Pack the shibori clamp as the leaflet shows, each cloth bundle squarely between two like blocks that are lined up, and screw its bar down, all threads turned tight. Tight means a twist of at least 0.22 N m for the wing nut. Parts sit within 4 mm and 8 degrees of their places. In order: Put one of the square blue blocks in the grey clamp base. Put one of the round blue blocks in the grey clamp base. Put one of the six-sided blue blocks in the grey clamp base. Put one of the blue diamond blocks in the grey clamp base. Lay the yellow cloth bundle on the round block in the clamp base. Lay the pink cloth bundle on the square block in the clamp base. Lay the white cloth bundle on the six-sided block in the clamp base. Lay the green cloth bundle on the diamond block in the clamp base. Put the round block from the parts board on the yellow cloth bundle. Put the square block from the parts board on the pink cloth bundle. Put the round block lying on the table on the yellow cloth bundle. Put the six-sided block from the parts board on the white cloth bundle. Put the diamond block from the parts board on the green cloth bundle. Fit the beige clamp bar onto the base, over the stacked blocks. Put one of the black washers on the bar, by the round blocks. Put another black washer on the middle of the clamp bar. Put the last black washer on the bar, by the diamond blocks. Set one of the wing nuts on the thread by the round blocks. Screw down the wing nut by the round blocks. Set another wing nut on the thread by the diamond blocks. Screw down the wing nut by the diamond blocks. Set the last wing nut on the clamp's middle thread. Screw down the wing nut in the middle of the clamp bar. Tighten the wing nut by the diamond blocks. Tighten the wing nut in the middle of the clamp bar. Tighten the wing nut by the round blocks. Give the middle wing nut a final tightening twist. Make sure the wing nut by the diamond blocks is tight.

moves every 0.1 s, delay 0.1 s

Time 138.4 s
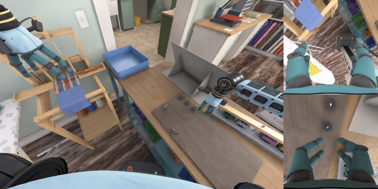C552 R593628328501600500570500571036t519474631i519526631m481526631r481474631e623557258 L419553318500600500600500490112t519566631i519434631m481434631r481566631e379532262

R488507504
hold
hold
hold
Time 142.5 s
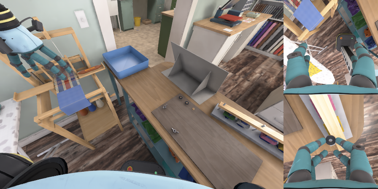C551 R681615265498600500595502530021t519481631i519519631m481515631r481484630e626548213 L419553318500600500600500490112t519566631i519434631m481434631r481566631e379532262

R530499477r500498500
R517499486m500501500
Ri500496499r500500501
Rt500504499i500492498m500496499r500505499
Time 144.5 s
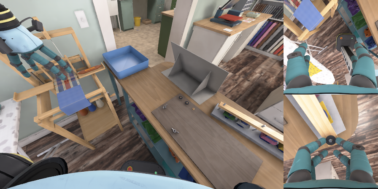C551 R690620262500600500596500527021t519482631i519519631m481514630r481485630e627550219 L419553318500600500600500490112t519566631i519434631m481434631r481566631e379532262

Rt500503499i500495498m500501500r500499500
R499501499t500502500i500497499m500502501
R499504499m500503501r500498501
R499505499t500501500i500498500m500501500r500499500
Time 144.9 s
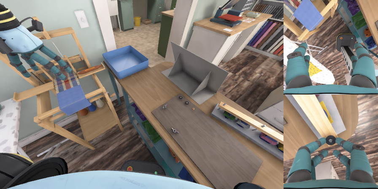C551 R690620262500600500596500527021t519482631i519519631m481514630r481485630e627550219 L419553318500600500600500490112t519566631i519434631m481434631r481566631e379532262

Rt500500499i500499500m500499499r500501500
Rt500498500i500502500m500500499r500499500
R500501500499500500500t500495500i500504500m500503500r500497500
Rt500493500i500507500m500508501r500493500
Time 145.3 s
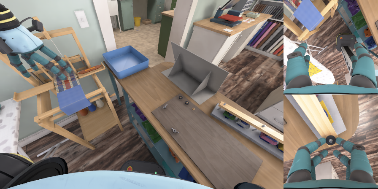C551 R690621262500600501596500527022t519481631i519519631m481514629r481485630e628550220 L419553318500600500600500490112t519566631i519434631m481434631r481566631e379532262

Rt500492500i500508500m500509501r500492500
R500501499i500508500m500508501
Rt500499501i500508501r500496501
Ri500507501
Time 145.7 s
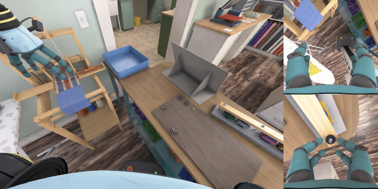C551 R690621262500600500596500527033t519474631i519523630m481522630r481477630e628550220 L419553318500600500600500490112t519566631i519434631m481434631r481566631e379532262

Rt500502500i500501500
Ri500497500
hold
hold
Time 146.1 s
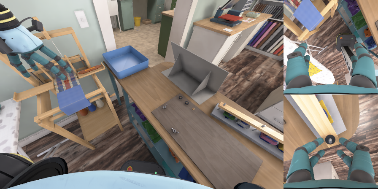C551 R690621262500600500596500527036t519475631i519527631m481524631r481475631e627550220 L419553318500600500600500490112t519566631i519434631m481434631r481566631e379532262

hold
R499489499
R498480500m500501500
R493474504
R485475510e498499488
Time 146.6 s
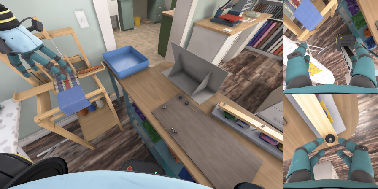C552 R690619262500600500596500527034t519475631i519525631m481524631r481475631e627550219 L419553318500600500600500490112t519566631i519434631m481434631r481566631e379532262

R472482520500499500500e497500486
R459490529500498500500t500499500i500501500m500501500r500499500
R447495538500497500500
R438498543500497500500
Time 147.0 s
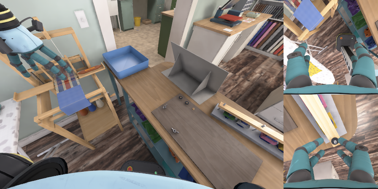C551 R683613267500600500596500528034t519475631i519525631m481525631r481475631e627549215 L419553318500600500600500490112t519566631i519434631m481434631r481566631e379532262

R433498547501496501500
R430499549501495501500
R429500549501495502500
R429502549500495501500
